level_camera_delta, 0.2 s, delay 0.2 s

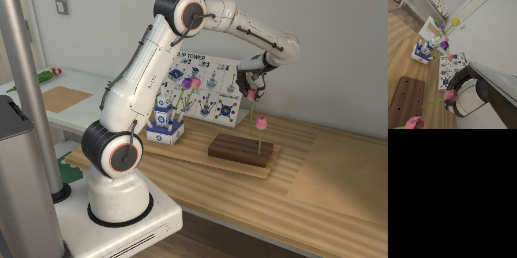R 201 585 1316, 12 94 31, -60 -17 78, 27, tips 21 41 176, 34 88 177, 9 90 178, -14 58 82, -31 58 74. Base. Camera 850, -1 49 87, 100 2 0

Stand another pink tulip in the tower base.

R411460511500500500485t501513497i499495499m499492498r499502498l500501498 B500500500
